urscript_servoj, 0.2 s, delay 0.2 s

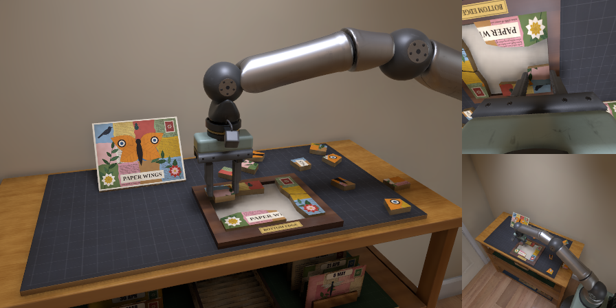R joints 18 63 18 41 -17 77 -94, 739 -145 60, 0 -1 -100, 100 -3 0, 44. Torso joints 470. Base. Camera 942 545 449, -28 -87 -40, -95 30 1
servoj([0.3114, 1.1061, 0.3191, 0.7229, -0.2982, 1.3392, -1.6378])
rq_move(153)
set_torso([0.470])
set_base([0.000, 0.000, 0.0000])

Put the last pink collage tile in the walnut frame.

servoj([0.3139, 1.1201, 0.3169, 0.7270, -0.2994, 1.3211, -1.6388])
rq_move(161)
